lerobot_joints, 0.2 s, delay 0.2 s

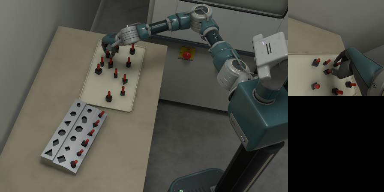R joints 99 98 -109 96 49 -65 75, 413 -634 905, 2 -4 -100, 44 -90 5, 11, tips 15 28 125, 15 65 125, 7 43 74, -10 40 66, -21 39 59. Torso joints 665. Base. Camera 803 566 2213, -28 -55 -79, -94 34 10
{"j1.pos": 99.2, "j2.pos": 97.6, "j3.pos": -109.4, "j4.pos": 95.6, "j5.pos": 48.7, "j6.pos": -64.7, "j7.pos": 75.0, "grip.pos": 12, "thumb_x.pos": 15.3, "thumb_y.pos": 28.2, "thumb_z.pos": 124.8, "index_x.pos": 15.5, "index_y.pos": 65.1, "index_z.pos": 125.0, "middle_x.pos": 6.6, "middle_y.pos": 43.5, "middle_z.pos": 74.1, "ring_x.pos": -9.5, "ring_y.pos": 40.0, "ring_z.pos": 65.9, "little_x.pos": -21.1, "little_y.pos": 38.8, "little_z.pos": 59.4, "t1.pos": 665.0, "forward.pos": 0.0, "left.pos": 0.0, "turn_left.pos": 0.0}

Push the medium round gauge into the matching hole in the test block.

{"j1.pos": 97.8, "j2.pos": 96.9, "j3.pos": -108.6, "j4.pos": 82.5, "j5.pos": 56.0, "j6.pos": -59.3, "j7.pos": 65.4, "grip.pos": 12, "thumb_x.pos": 15.3, "thumb_y.pos": 28.3, "thumb_z.pos": 124.8, "index_x.pos": 15.3, "index_y.pos": 65.1, "index_z.pos": 125.0, "middle_x.pos": 6.6, "middle_y.pos": 43.5, "middle_z.pos": 74.3, "ring_x.pos": -9.6, "ring_y.pos": 39.9, "ring_z.pos": 65.9, "little_x.pos": -20.5, "little_y.pos": 39.0, "little_z.pos": 58.7, "t1.pos": 664.1, "forward.pos": -0.1, "left.pos": -0.1, "turn_left.pos": 0.0}
